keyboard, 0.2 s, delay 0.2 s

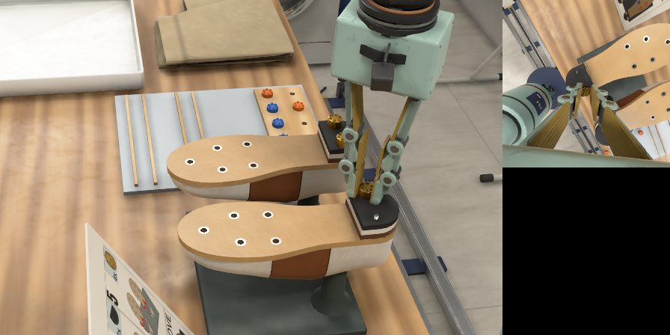R 185 664 826, 0 100 0, -92 0 40, 19. Base. Camera 1737, 3 62 79, 100 -5 0

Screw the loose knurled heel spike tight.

> e17 x10
